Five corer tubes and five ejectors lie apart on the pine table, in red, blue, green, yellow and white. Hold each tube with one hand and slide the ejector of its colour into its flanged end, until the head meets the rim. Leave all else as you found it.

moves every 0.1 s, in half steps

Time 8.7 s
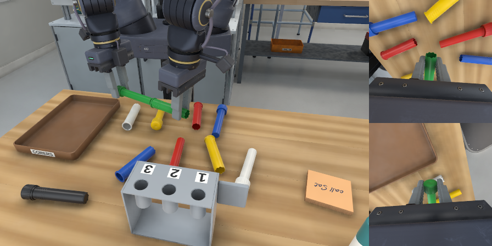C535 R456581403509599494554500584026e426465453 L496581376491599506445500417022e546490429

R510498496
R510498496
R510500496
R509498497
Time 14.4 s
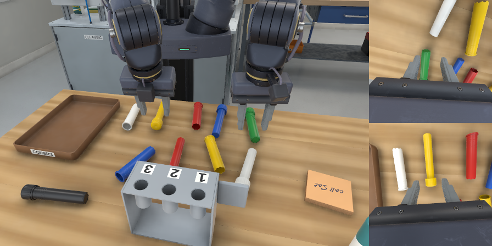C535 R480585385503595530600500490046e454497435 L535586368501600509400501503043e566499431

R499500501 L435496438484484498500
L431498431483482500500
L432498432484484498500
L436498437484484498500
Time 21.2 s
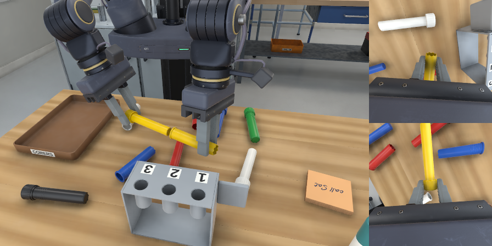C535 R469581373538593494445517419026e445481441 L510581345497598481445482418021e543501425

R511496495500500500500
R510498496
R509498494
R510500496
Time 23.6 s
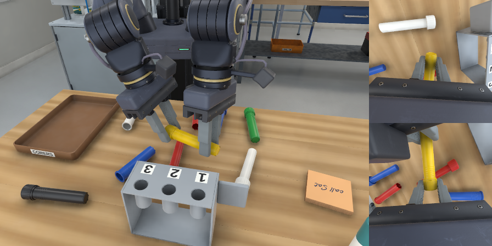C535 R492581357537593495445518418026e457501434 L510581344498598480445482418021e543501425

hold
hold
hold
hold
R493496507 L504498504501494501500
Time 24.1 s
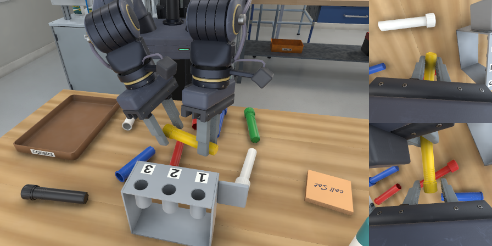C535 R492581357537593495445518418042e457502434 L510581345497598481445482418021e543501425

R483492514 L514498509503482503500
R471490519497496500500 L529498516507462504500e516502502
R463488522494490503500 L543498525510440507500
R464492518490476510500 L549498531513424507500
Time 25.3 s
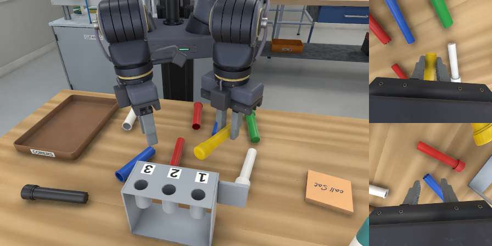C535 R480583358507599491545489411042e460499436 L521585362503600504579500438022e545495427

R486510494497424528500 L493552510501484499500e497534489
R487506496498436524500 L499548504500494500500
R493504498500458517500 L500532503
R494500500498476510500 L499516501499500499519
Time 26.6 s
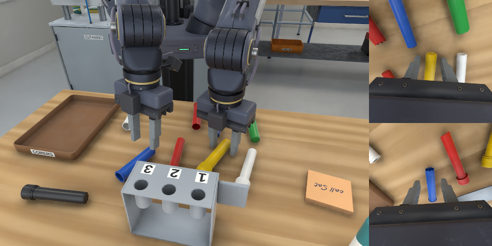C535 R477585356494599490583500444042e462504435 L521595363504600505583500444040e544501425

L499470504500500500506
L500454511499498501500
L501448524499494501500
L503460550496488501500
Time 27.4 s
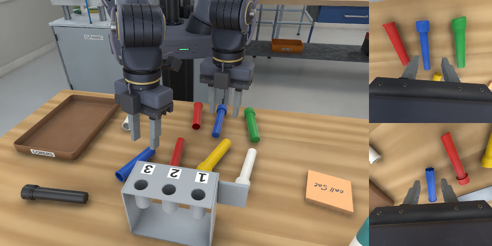C535 R477585356494599490583500444042e462504435 L523585386501600498593498463047e552477438

L507498599494476506500
L506498578496482504500
L505498551497488503500
L500500523499494501500
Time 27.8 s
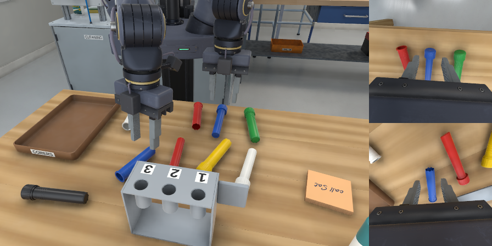C535 R477585356494599490583500444042e462504435 L524585400498600494597500475046e554468447

hold
hold
L500498503
R499500501 L500500503
R500514503 L499514501
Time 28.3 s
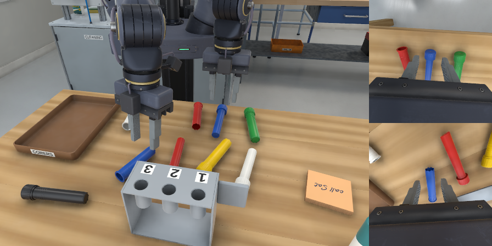C535 R478585356494599490583500444042e462504435 L524585400498600494597500475046e554467447

R499528504 L499530501
R499536504 L499536501
R500538503 L499536501
R501528504 L499528501
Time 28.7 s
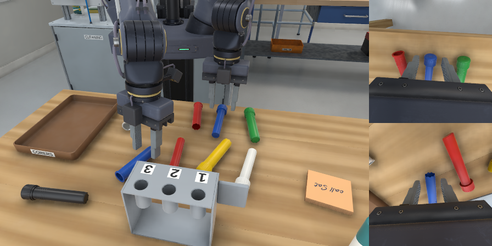C535 R478593357493599490583500444042e463508434 L524592400498600494597500475046e552471443

R500516503 L499518501
R497506503 Le504510493
R497502503
hold
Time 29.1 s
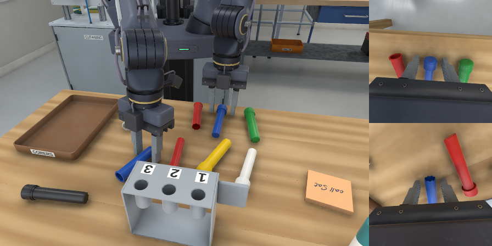C535 R478595357494599490583500444042e463509434 L524595400498600494597500475046e552473441

R500498503500500500460 L499500501500500500460
R500498503500500500460 L499500501500500500460
R499500501500500500460 L499500501500500500460
hold
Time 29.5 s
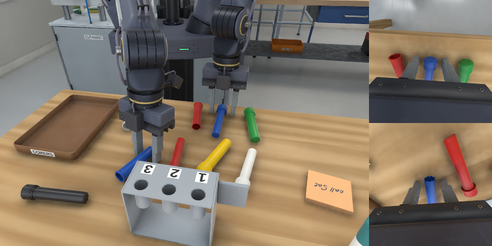C535 R478595357493599490583500444039e463510434 L524595400498600494597500475043e552473441

R497498503500500500461 L499498501499500499460
L500498503499500499472
hold
hold
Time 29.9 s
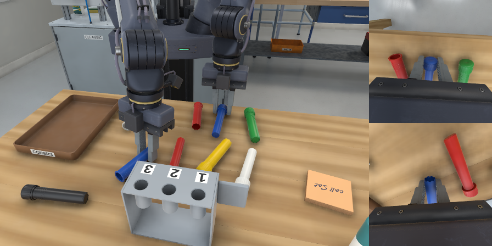C535 R478595357493599490583500444021e463510434 L524595400499600494597500475027e552473441

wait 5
L496498501
hold
hold
hold
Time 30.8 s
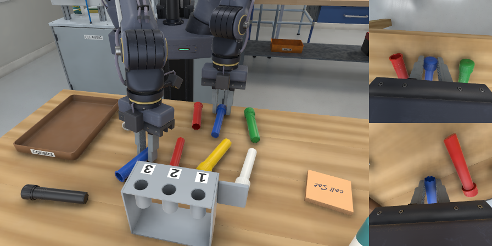C535 R478595357493599490583500444021e463510434 L524595400499600494597500475027e552473441

R500486503 L499486501
R499470504 L499470501500502500500
R498446510500496500500 L497448500500506500500
R495432521500486500500e503438517 L496434496500512500500
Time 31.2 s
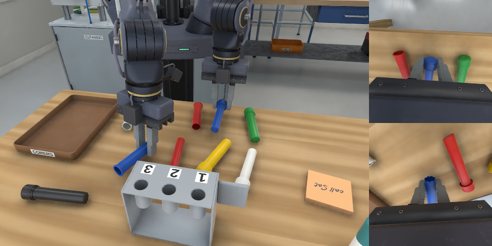C535 R478590357494599490583500445021e463505435 L523590400499600494596500473027e553470444

R491440545501466501500e501412530 L490444484501530499500
R486460572503446500500e491400537 L486466471504550499500
R484482593506430500500e474400542 L481486460504566499500
R481492610506418500500 L477494453503578500500
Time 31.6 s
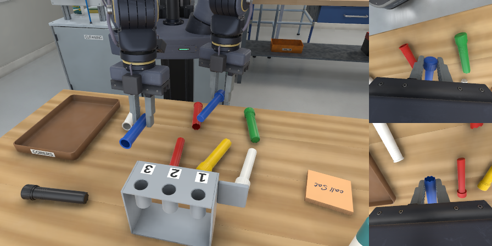C535 R475581370497599490598501478021e460484443 L521581394498600497582500443027e557471444

R481498616503412500500 L474498453500584500500
R482498614501414499500 L475498454500584500500
R481500610501418499500 L475498454501582501500
R483500603501422499500 L477500453501584501500
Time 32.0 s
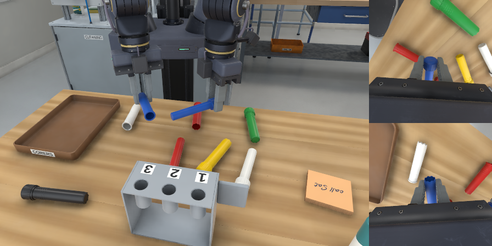C535 R472581394504599491592500540021e448467452 L516581384496600501534502406027e558481437

R486500575500444500500 L477500453500582503500
R491498548500464500500 L477498453501584504500
R495500524500482500500 L477498453500584506500
L475498454500582506500
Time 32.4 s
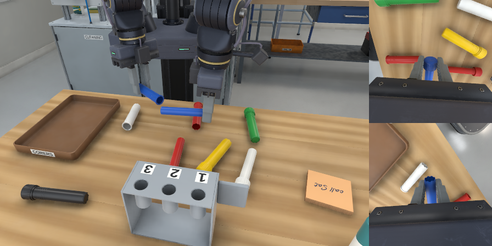C535 R470581405507599492575500566021e442463456 L511581373494600505474503404027e555492430

R500498503 L477498456498578507500
L478498460498574507500
L482500473499556504500
L485498487497536503500
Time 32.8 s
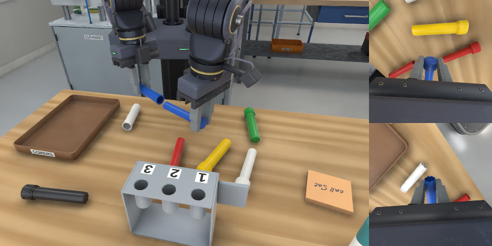C535 R470581405507599492575500566021e442463456 L507581365493599508430501429027e549501426

L487498501499516501500
L488498511e501506499
L490498513
L494498508500500500500
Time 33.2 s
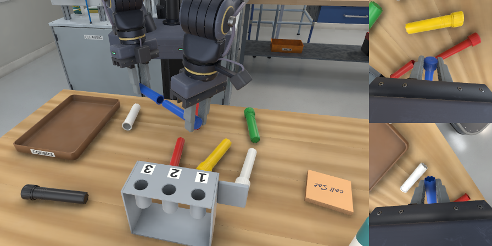C535 R470581405507599492575500566021e442463456 L504581366493599508425500434027e549502425

hold
hold
hold
L496496507
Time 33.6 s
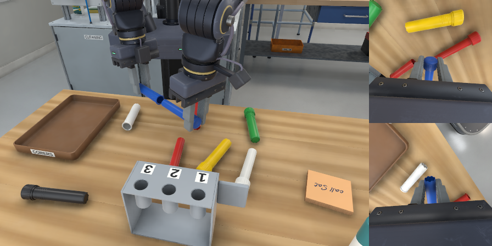C535 R470581405507599492575500566021e442463456 L504581366493599508425500434027e549502425

L491496511
L488496514
L490498513
L491498511
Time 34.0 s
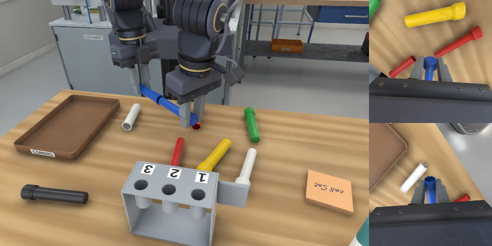C535 R470581405507599492575500566021e442463456 L502581368493599508425500434027e549500426

L493498510
L491498511
L491498511
L494498508
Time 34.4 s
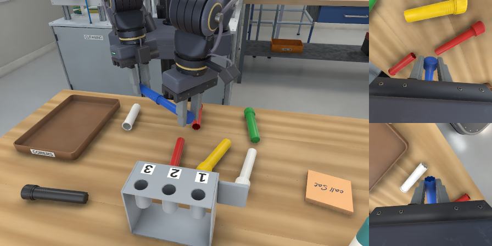C535 R470581405507599492575500566021e442463456 L500581370493599508425500434026e549499426

hold
hold
L490498513
L478498526
L465498542
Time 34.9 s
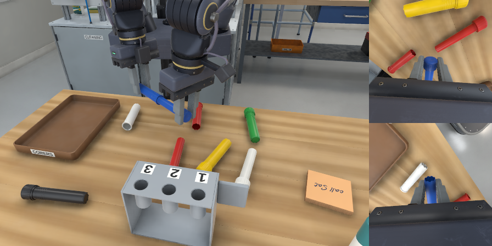C535 R470581405507599492575500566021e442463456 L498581373493599508425500434027e549498427

L458498552
L455498554
L455498554
L458500549
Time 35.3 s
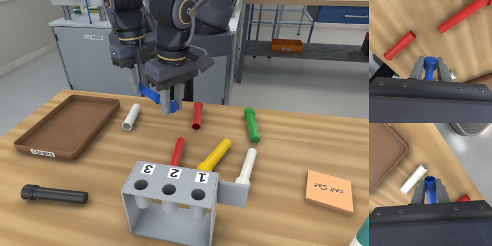C535 R469581406506600493575500566021e442463456 L490581383494600507425500434027e547493428

L465500539
L477500528
L486498520
L491498511
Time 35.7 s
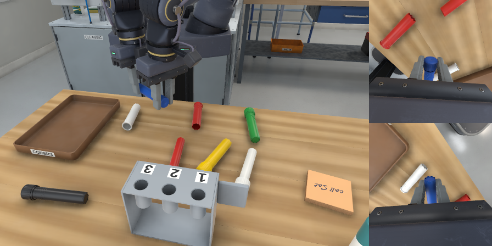C535 R470581406507599492575500566021e442463456 L485581388493599508425500434027e545492429

hold
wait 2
L497498506501500501520
hold
hold
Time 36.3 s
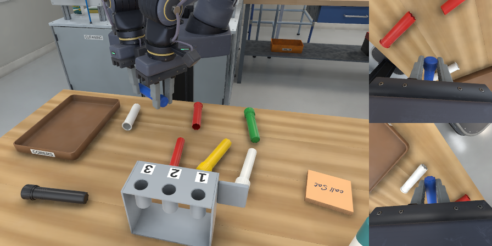C535 R470581405507599492575500566021e442463456 L484581389493599508425500434032e545491429

hold
L500500500500500500500
hold
R501500501500502500500 L504496496
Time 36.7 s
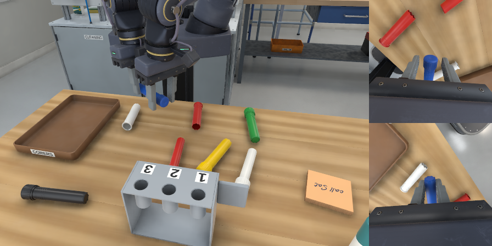C535 R470581405507599492575500566021e442463456 L484581389493599508425500434047e545492429

R503500500500504500500 L513492487
R507498499500508500500 L523490475500496500500
R511498497500514500500 L533488462499488499500
R517498497499518499500 L540492453496470499500
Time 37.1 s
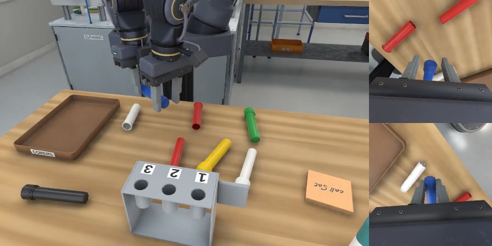C535 R471581405506599492579500561021e444463456 L488579383493600507427500431047e546492429

R517498497497520500500 L545500443494448500500
R518498496497520500500 L546506436493428501500e510512496
R517498495500520500500 L549508430492416500500e507514496
R517498495500520500500 L551508429491414503500
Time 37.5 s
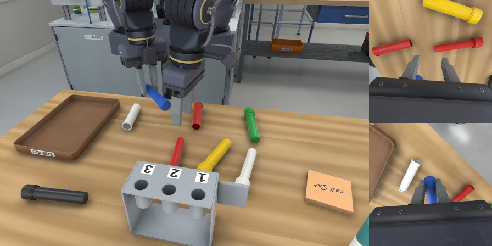C535 R475581403505599490587500549021e449463456 L498580370492600499467496406047e549494428

R517498495499520499500 L552508425491412506500
R518502496499520499500 L554506426491412508500
R516506496499520499500 L552506425491412511500
R514518497497518500500 L552508425491414514500
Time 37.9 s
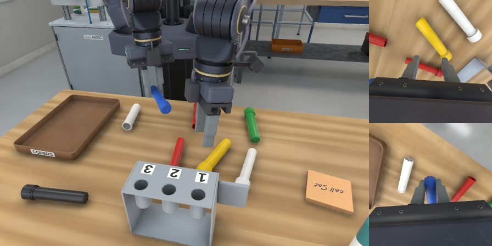C535 R479581402504599489594500535021e454465457 L510582354490599488531491405047e549497427

R510536499497514500500 L554508426493414515500
R508548500499508499500 L552508427493414518500
R503554500 L549506433494418520500
R499546501 L541504444494434517500
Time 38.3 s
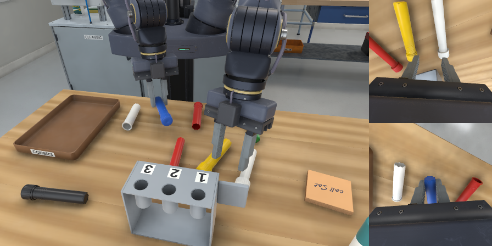C535 R481591402504599488596500529021e459470453 L521584338489597477582496442047e548505424

R499530501 L528502462496456513500
R500516503500502500521 L513500479497474508500
R500506503 L504498493
hold
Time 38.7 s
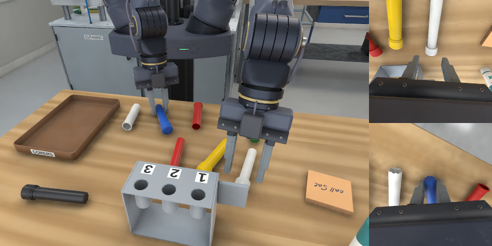C535 R481596402504599488596500528030e460473451 L525585332488595472592501462047e547509423

hold
hold
hold
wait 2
R499486501
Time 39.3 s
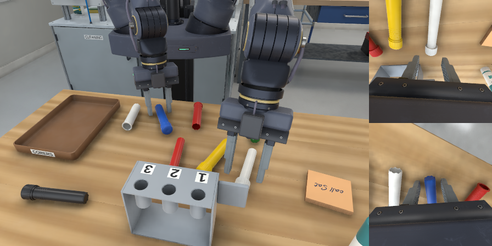C535 R481595402504599488596500528042e460473451 L525585332488595472592500461047e547509423

R497470503
R489454503500506500500
R474450505500516500500
R445464506500534500500
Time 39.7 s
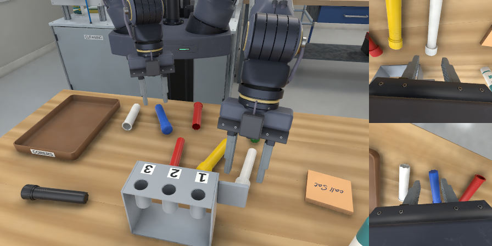C535 R477586402503599487598500520042e458468455 L525585332488595472592500461047e547509423

R421482507500548500500
R425494506500546500500
R449498505500534500500
R473500504501518501500
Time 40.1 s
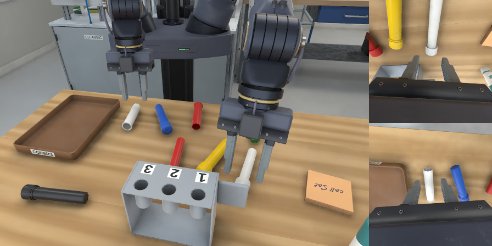C535 R464585403499599487600500491042e454464457 L525585332488595472592500461047e547509423

hold
R499498501500500500500
hold
R500502503 L500500503
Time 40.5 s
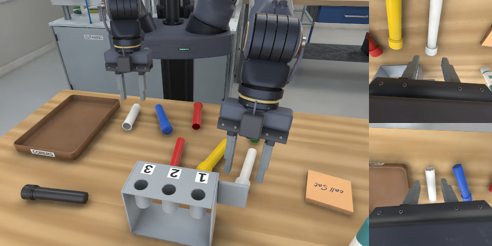C535 R463585403499599488600500490042e454464457 L525585332488595472592500461047e547509423

R499516501 L500514503
R500530500 L500528503
R499538499 L500538503
R500536500 L499538504
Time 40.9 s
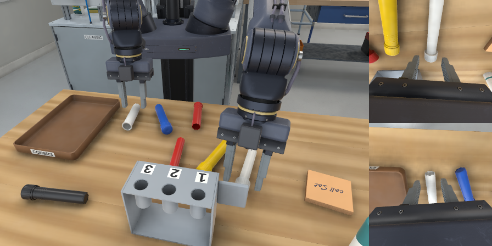C535 R463592402499599488600500490042e455468454 L525591332488595472592500461047e547512423

R500528503 L499528504
R500518503 L500516503
L500506503
hold
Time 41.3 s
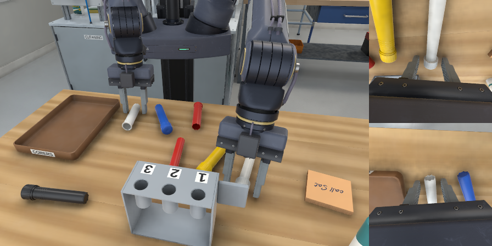C535 R464595402499599488600500490042e456471451 L525595332488595472592500461047e546515422

hold
R499498501500500500460 L500498503500498500460
R499500501500500500460 L500498503500498500460
R499500501500500500460 L499498501500500500460
R500500503500500500464 L497498503
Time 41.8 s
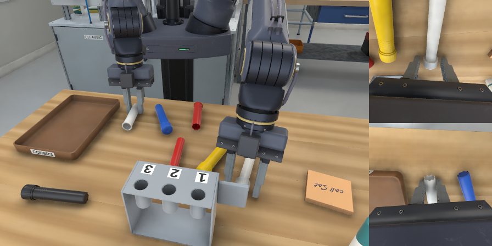C535 R463595402499599488600500490021e456471451 L525595332488595472592500462036e546515422

L499498504500500500460
L500498503499500499472
hold
hold
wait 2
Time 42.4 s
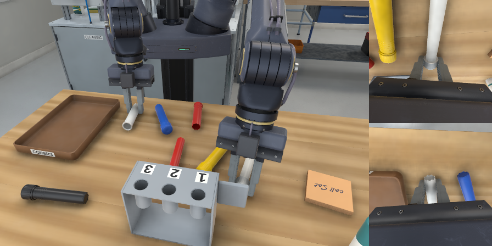C535 R464595402499599488600500490021e456471451 L525595332489595472592500462027e546515422

R499486501 L500484503
R500470500 L497468503
R501446496500496500500 L494448503500496503500
R506432492501488499500 L489440505498492507500
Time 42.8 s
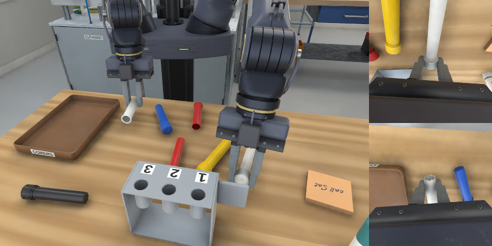C535 R464588402499599488600500493021e455467454 L524588332488595472593501464027e546511423

R516442473503472494500 L474452505495480521500e525468512
R528462457506456492500 L457472505491466537500e538472513
R534482443504444490500 L446488505491454551500e545480515
R535494441503442489500 L436490506490450559500
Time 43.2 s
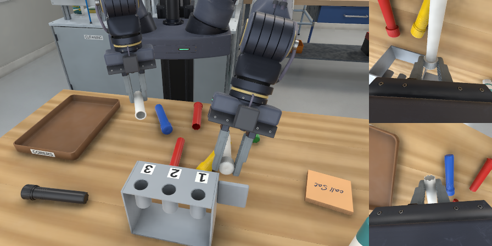C535 R470581392508599493596494526021e447467452 L515583333471587461596527489027e554504426

R528498457502454490500 L433490509495450566500
R517498472500470492500 L433490509499452571500
R509498489499486496500 L436488509502456571500
R503498497499496499500 L442490509505462565500
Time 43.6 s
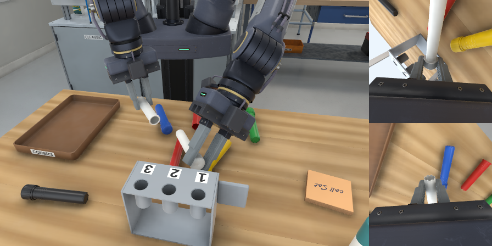C535 R473581386514599495589490544021e442473446 L501581334448567446570569518027e563505428

L456492509505474548500
L469496511504486533500
L480496514503494517500
L488498517
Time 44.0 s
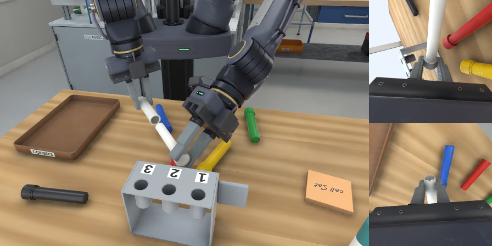C535 R474581386514599495589490544021e442473446 L496580336441557442552581526027e568511429

L494498514
L496498510
hold
hold
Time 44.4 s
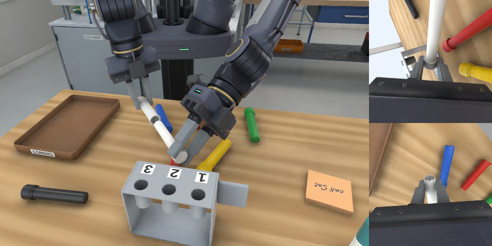C535 R474581386514599495589490544021e442473446 L495580338441557442552581526027e568510429

hold
L496498510
L494498517499498499500
L494498520
L491496517
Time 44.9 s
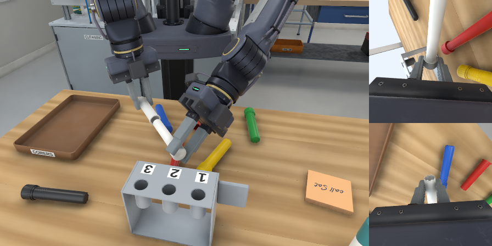C535 R473581386514599495589490544021e442473446 L494580340442557442553581526027e569508430

L491498514
L494498511
L496498513
L496498513
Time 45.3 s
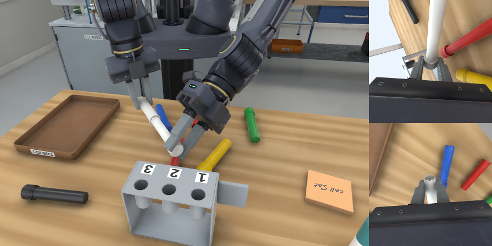C535 R473581386514599495589490544021e442473446 L493580342442557441553581526027e569507430

L494498511
hold
hold
hold
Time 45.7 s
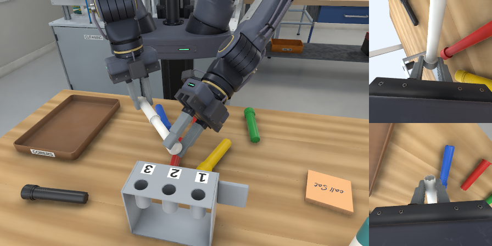C535 R474581386514599495589490544021e442473446 L493580343442557442553581526027e569506431

L493498515
L485498531
L477498548
L471498559
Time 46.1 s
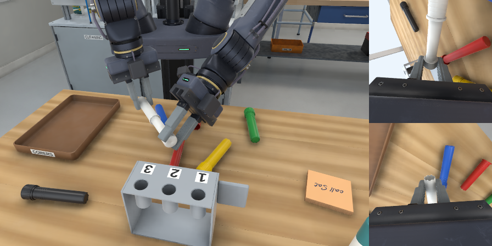C535 R474581386514599495589490544021e442473446 L489580350442557441553581526027e568503431

L468500564
L466500563
L468500559
L474500548
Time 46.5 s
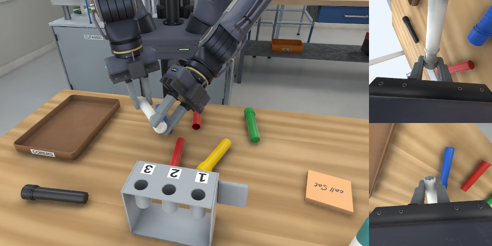C535 R473581387513599496589490544021e442473446 L484580361443556441553581526026e566497432

L482500534
L487500524
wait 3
L497498506500502500520
hold
